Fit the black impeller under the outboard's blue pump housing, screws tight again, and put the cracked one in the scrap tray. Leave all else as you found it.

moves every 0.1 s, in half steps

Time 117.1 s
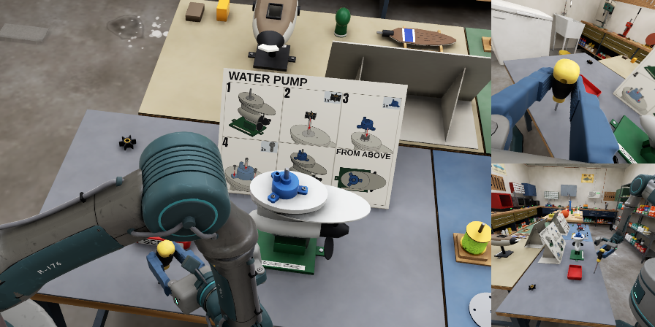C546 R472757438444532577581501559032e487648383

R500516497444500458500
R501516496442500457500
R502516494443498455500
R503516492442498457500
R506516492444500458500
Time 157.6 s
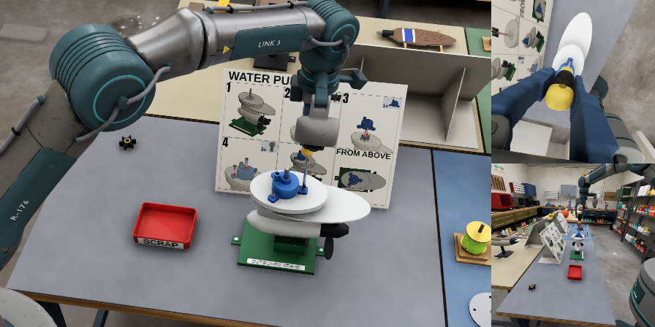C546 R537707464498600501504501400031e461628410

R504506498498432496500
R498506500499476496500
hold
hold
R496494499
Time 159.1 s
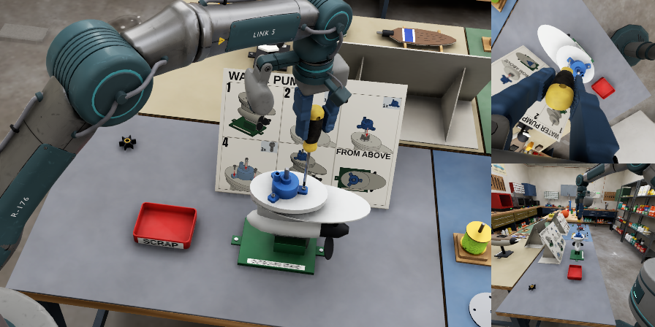C546 R534705468499600500403499475031e459627412

R504496509502614501500
R504496508502614498500
R505496507502614498500
R508498508500614500500
R511498505500614500500
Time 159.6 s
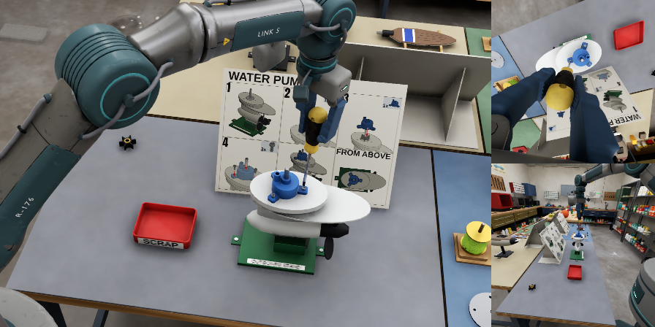C546 R537705471499600500433499574031e462631414

R510498498501616499500
R508496493501616498500
R507494492501614498500
R507496492500614498500
R507496491500614498500
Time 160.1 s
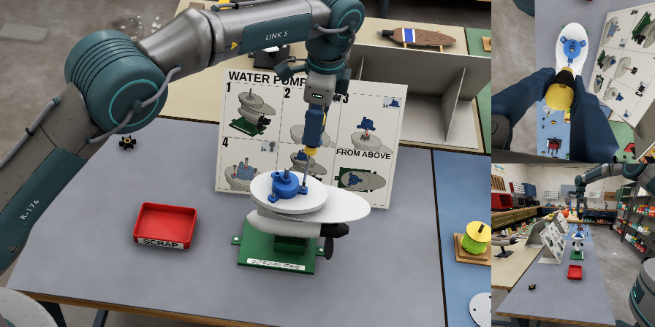C546 R540705470500600500535500594031e463633414

R506496487500614500500
R503498486500614500500
R496498484501606499500
R493496489501566498500
hold
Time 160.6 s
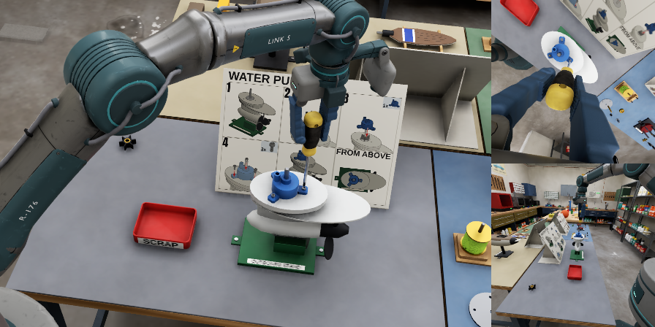C546 R541705467500600501596500528031e463631412

R498498501498504499500
R498498501
hold
hold
R494496498
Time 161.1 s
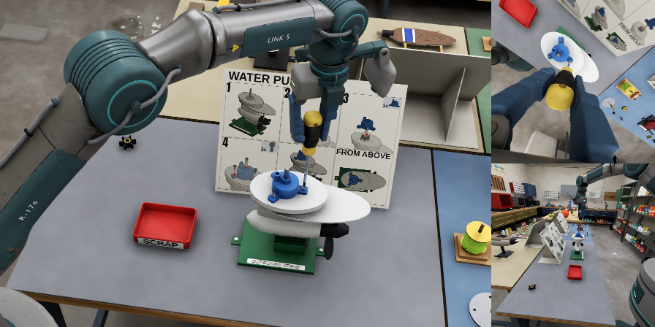C546 R541705467500600500597500526031e463631412

R496504499
R496514499
R499516504499474502500
R498506508499428502500
R494504511500396500500
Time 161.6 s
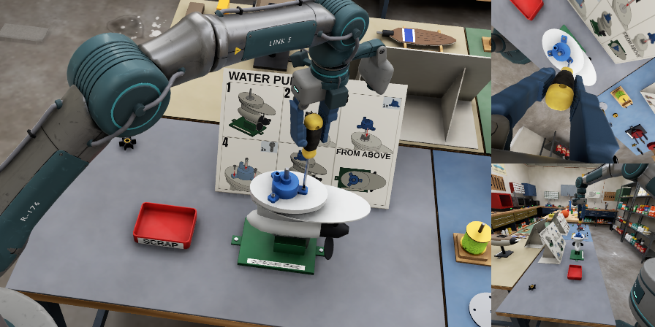C546 R541707468499600500587501549031e464633413

R491504511502386501500
R489504509502384501500
R486504508501384502500
R482504508500384500500
R480504504500384500500
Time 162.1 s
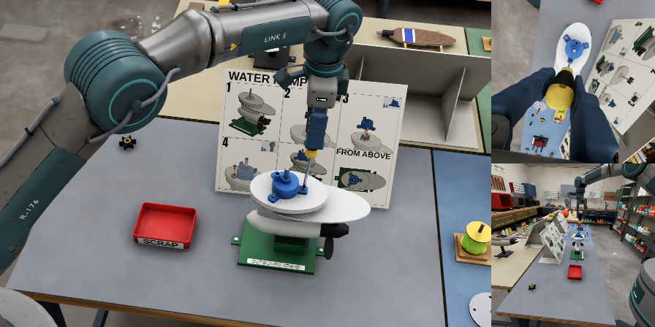C546 R539707471501600500497500600031e463632414

R482504500500384502500
R485504494501386504500
R485504495498386504500
R483504492499384502500
R484504490498384501500
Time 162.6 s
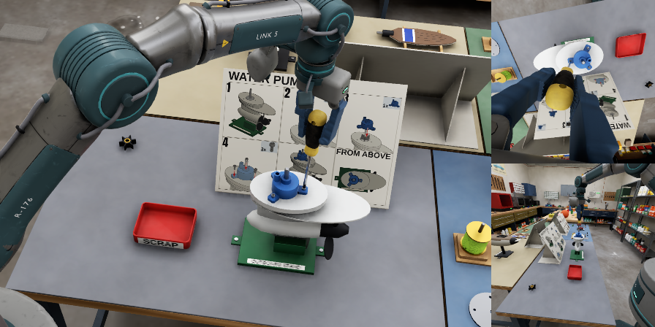C546 R536707470501600501410500544031e460629413

R488504486499384503500
R492504483499384502500
R496504484498384502500
R495504483498384500500
R498504486496384498500
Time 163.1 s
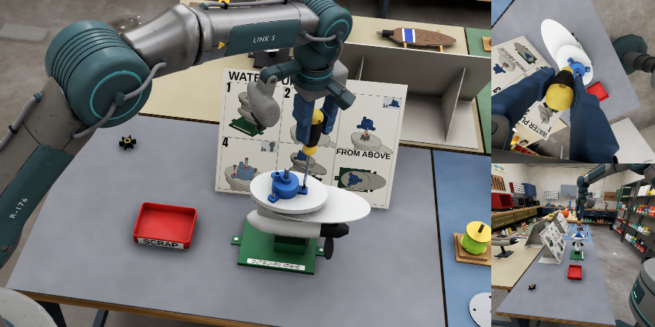C546 R535707466500600502420501440031e459626410

R501504488496384499500
R505504488497384500500
R510504490498386501500
R509504493498386499500
R506498496498410498500
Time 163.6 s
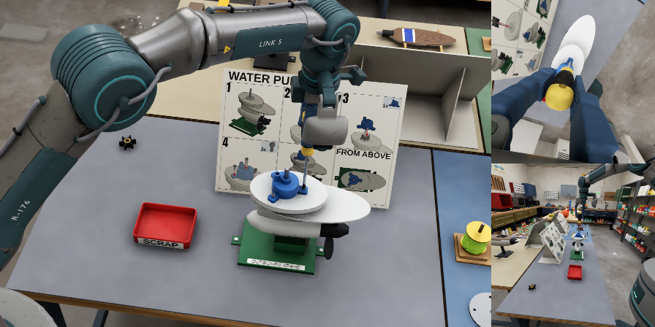C546 R537706464499600501515501401031e461628410

R498488498498456498500
R493482496501514498500
R486484497501572498500
R485492502500604500500
R487498509500612502500
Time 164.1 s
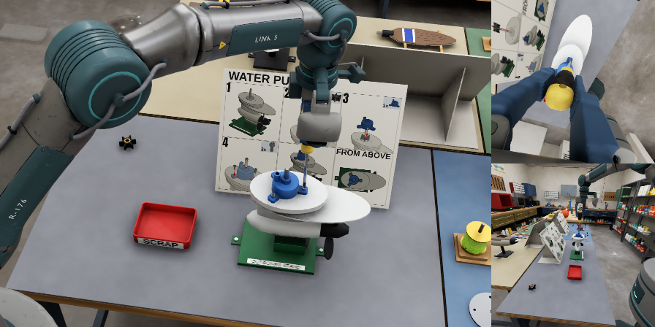C546 R536704464500600500488500401031e459626409

R487498512500614500500
R489498512500614500500
R491496513500614500500
R497496511501614501500
R501496510502614501500
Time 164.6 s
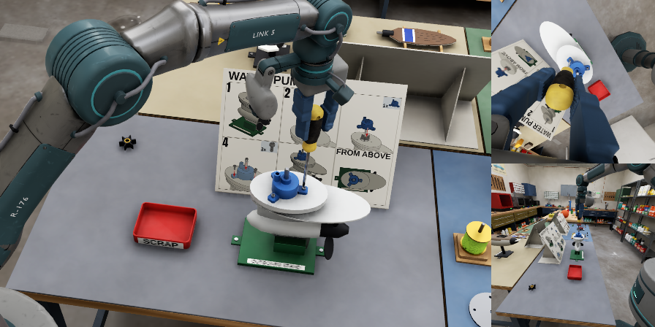C546 R534705468499600500407499464031e459627411

R499496513501614498500
R501496510500614498500
R507496510500614500500
R510498505502614499500
R510500501502614499500
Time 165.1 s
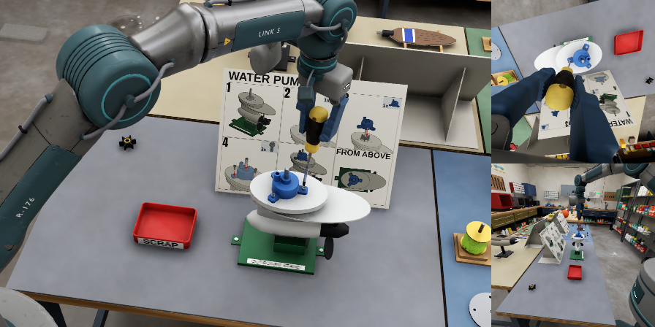C546 R537705471499600500425499566031e461631413

R507496499501614499500
R510496497501614498500
R511496494500614500500
R510496492500616500500
R506496490500616498500
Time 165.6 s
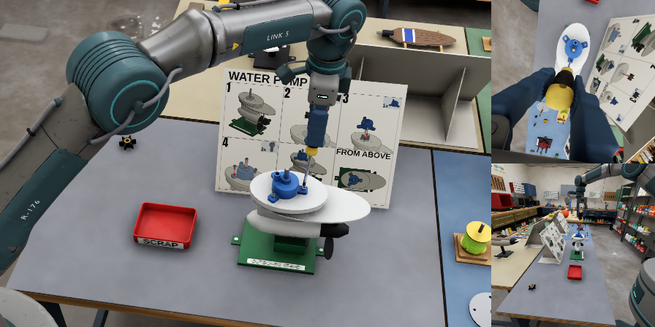C546 R540705470499600501524500597031e464633414

R503498489500614498500
R501496488499614498500
R500496484500614500500
R497496488500588500500
R497496492500542500500
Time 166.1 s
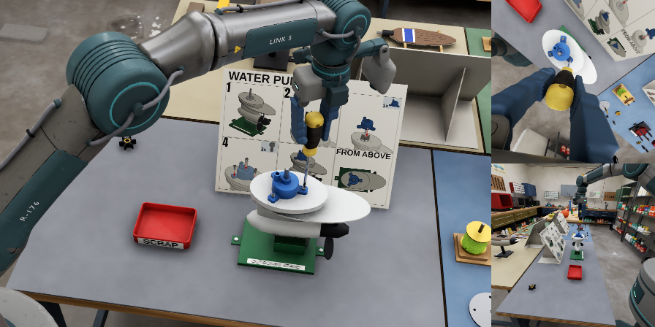C546 R541705467499600501595500531031e464632412

hold
hold
R496496499
R496502499500502500500
R494512500
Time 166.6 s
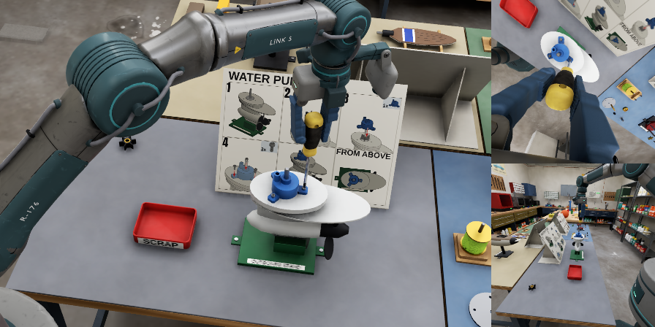C546 R541706467499600500597501525031e464632412

R495516503500474500500
R496506509500428500500
R494504513500396500500
R491504513500384500500
R489504509502384501500
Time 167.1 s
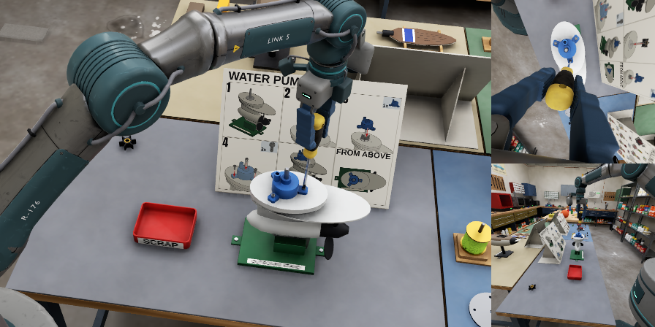C546 R540706469500600500550500587031e464633414

R486504508501384502500
R485504505501384502500
R484504503500384502500
R482504500500384502500
R482504498500384502500
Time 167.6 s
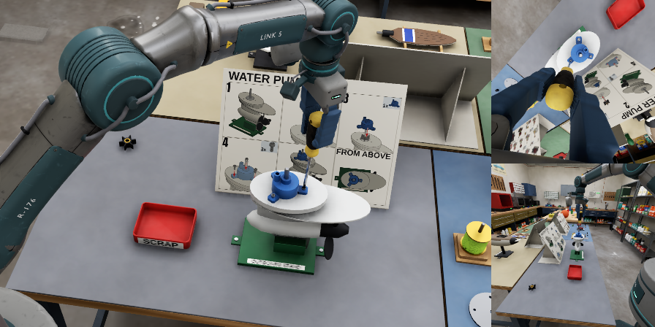C546 R537706471501600500446500584031e462631414

R483504494499384502500
R485504490499384502500
R486504488498384501500
R488504486498384501500
R491504488496384501500
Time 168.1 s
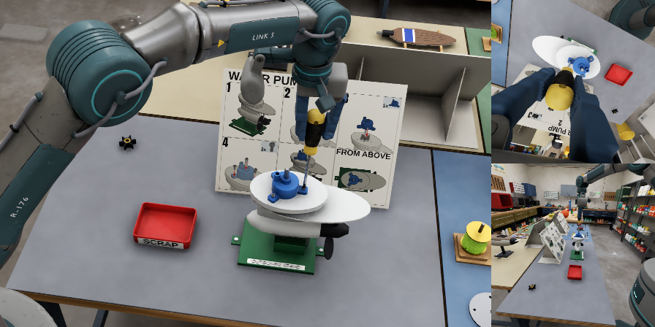C546 R535706468500600502400501491031e459627412

R496504486496384502500
R499504485498384502500
R498504484498384499500
R502504487498384499500
R506504489497384500500
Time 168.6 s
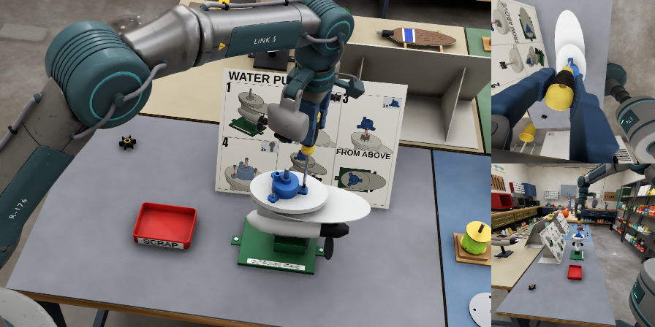C546 R535706465499600501462501408031e459627410

R509504491497384499500
R508504493499384498500
R506498496500410498500
R501488496500456498500
R492482498501514498500
